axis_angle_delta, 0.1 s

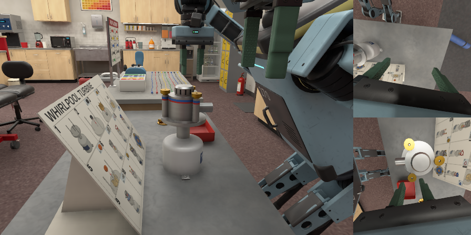R 378 63 291, 0 0 -100, 96 29 0, 37. L 295 417 347, 0 0 -100, 0 100 0, 110. Base. Camera 398 741 375, 3 -95 -32, -100 -4 1

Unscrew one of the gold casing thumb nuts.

right position: 0.0 -0.1 0.0; rotation: -0.01 -0.24 -0.97 0.4
left position: 0.0 0.0 0.0
base: 0.0 0.0 0.0
